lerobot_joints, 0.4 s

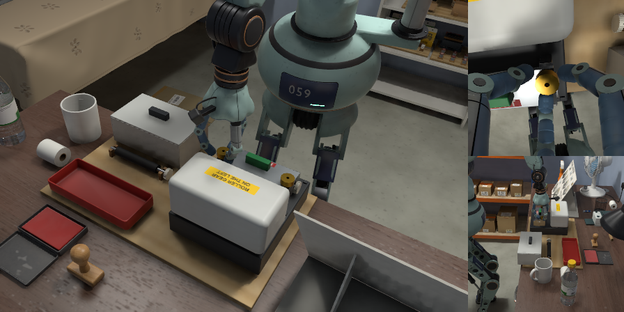R joints 15 27 123 8 17 117, 394 -112 119, 9 -2 -100, -76 -64 -6, 30, tips 0 -24 147, 20 12 147, -20 11 147. Torso joints 273. Base. Camera 997 74 648, -73 -20 -65, -30 95 5
{"j1.pos": 15.2, "j2.pos": 27.2, "j3.pos": 122.6, "j4.pos": 8.5, "j5.pos": 17.4, "j6.pos": 117.1, "grip.pos": 21, "thumb_x.pos": 0.0, "thumb_y.pos": -23.5, "thumb_z.pos": 147.1, "index_x.pos": 20.0, "index_y.pos": 11.6, "index_z.pos": 146.8, "middle_x.pos": -20.0, "middle_y.pos": 11.4, "middle_z.pos": 146.8, "t1.pos": 273.3, "forward.pos": 0.0, "left.pos": 0.0, "turn_left.pos": 0.0}

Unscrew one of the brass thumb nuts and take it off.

{"j1.pos": 15.3, "j2.pos": 27.1, "j3.pos": 122.7, "j4.pos": 8.7, "j5.pos": 17.2, "j6.pos": 118.3, "grip.pos": 21, "thumb_x.pos": 0.0, "thumb_y.pos": -23.6, "thumb_z.pos": 147.1, "index_x.pos": 19.8, "index_y.pos": 11.3, "index_z.pos": 146.1, "middle_x.pos": -19.5, "middle_y.pos": 11.2, "middle_z.pos": 146.0, "t1.pos": 273.3, "forward.pos": 0.0, "left.pos": 0.2, "turn_left.pos": 0.0}
